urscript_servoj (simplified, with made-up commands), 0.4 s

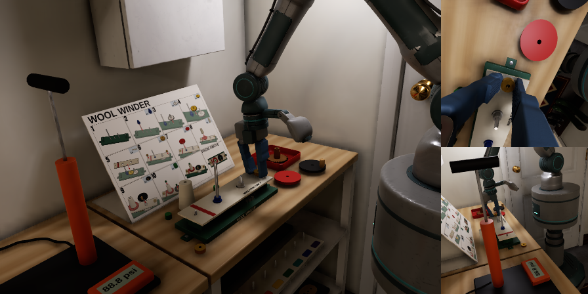R joints -17 33 117 2 36 -79, 460 136 61, -11 -1 -99, -99 -8 11, 24. Torso joints 150. Base. Camera -129 870 517, 66 -65 -37, -71 -70 -6
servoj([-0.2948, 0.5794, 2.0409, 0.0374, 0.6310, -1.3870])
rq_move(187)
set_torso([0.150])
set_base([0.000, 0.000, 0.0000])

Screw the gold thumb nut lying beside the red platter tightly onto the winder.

servoj([-0.2651, 0.5617, 2.0804, 0.2088, 0.5426, -0.5721])
rq_move(229)
set_base([0.000, 0.000, -0.0002])
